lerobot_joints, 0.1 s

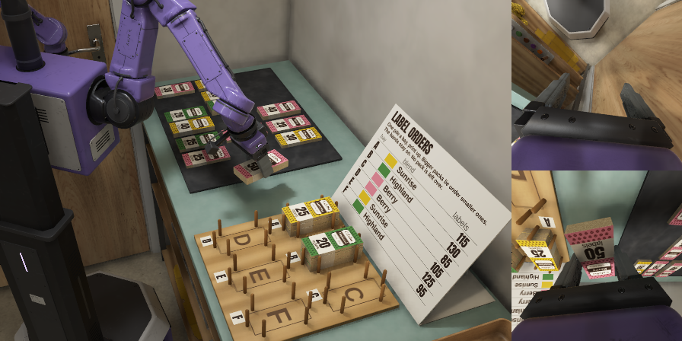R joints 162 3 -98 136 67 -54 -85, 105 -572 978, 27 -20 -94, 58 81 -1, 57. L joints 168 16 31 141 -19 -48 51, 310 130 935, 0 0 -100, 26 97 0, 94. Torso joints 693. Base. Camera -955 -916 1831, 75 25 -62, 32 -95 0
{"right_j1.pos": 162.3, "right_j2.pos": 2.7, "right_j3.pos": -98.3, "right_j4.pos": 136.0, "right_j5.pos": 66.7, "right_j6.pos": -54.1, "right_j7.pos": -85.5, "right_grip.pos": 61, "left_j1.pos": 167.7, "left_j2.pos": 16.3, "left_j3.pos": 30.8, "left_j4.pos": 140.7, "left_j5.pos": -18.8, "left_j6.pos": -48.0, "left_j7.pos": 51.0, "left_grip.pos": 100, "t1.pos": 692.6, "forward.pos": 0.0, "left.pos": 0.0, "turn_left.pos": 0.0}

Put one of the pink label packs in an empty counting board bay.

{"right_j1.pos": 162.4, "right_j2.pos": 2.8, "right_j3.pos": -98.3, "right_j4.pos": 135.9, "right_j5.pos": 66.7, "right_j6.pos": -54.1, "right_j7.pos": -85.5, "right_grip.pos": 50, "left_j1.pos": 167.7, "left_j2.pos": 16.2, "left_j3.pos": 30.9, "left_j4.pos": 140.7, "left_j5.pos": -18.8, "left_j6.pos": -48.0, "left_j7.pos": 51.0, "left_grip.pos": 100, "t1.pos": 692.6, "forward.pos": 0.0, "left.pos": 0.0, "turn_left.pos": -0.8}
